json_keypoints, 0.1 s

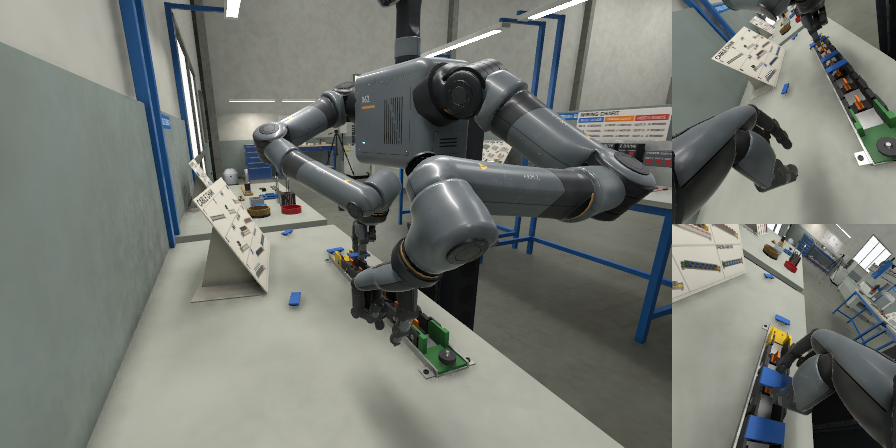R 196 0 93, 6 -4 -100, -40 -92 1, 9, tips 17 28 123, 25 63 124, 6 45 64, -14 43 57. L 385 354 120, 1 -4 -100, -16 99 -4, 12, tips 17 -26 123, 25 -66 125, 6 -44 75, -13 -40 67. Base. Camera 657 702 410, -47 -84 -27, -87 49 -3
{"right": {"points": [187.9, 4.2, 212.5, 201.4, 12.9, 92.7, 189.8, -13.9, 93.0], "thumb": [17.0, 28.2, 123.1], "index": [25.0, 62.9, 124.2], "middle": [5.6, 45.0, 63.7], "ring": [-13.6, 42.9, 56.7]}, "left": {"points": [383.9, 358.3, 239.7, 382.7, 369.6, 119.2, 387.7, 338.1, 120.4], "thumb": [17.1, -26.3, 123.1], "index": [25.2, -65.9, 124.9], "middle": [5.6, -43.7, 74.7], "ring": [-13.1, -40.4, 66.7]}, "base": [0.0, 0.0, 0.000]}

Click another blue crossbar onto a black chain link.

{"right": {"points": [168.6, 12.6, 191.3, 183.9, -6.6, 73.4, 176.1, -24.6, 77.0], "thumb": [21.2, 45.5, 117.9], "index": [24.0, 46.8, 118.2], "middle": [5.6, 45.1, 63.7], "ring": [-13.5, 43.0, 56.8]}, "left": {"points": [383.6, 357.8, 240.0, 382.5, 369.3, 119.5, 387.5, 337.4, 120.8], "thumb": [17.2, -26.4, 123.1], "index": [25.0, -65.8, 124.9], "middle": [5.6, -43.3, 74.5], "ring": [-13.3, -39.9, 66.1]}}
